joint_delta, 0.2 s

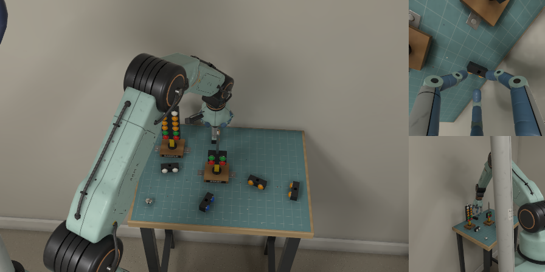R joints 4 40 87 11 34 -34, 602 -19 67, 21 9 -97, 91 36 23, 40, tips 0 -28 147, 24 14 146, -24 14 147. Torso joints 280. Base. Camera -310 -398 1149, 60 27 -75, 42 -91 0

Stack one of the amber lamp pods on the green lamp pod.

R500525499507476491500t500500500i501500500m500500500 B500500500
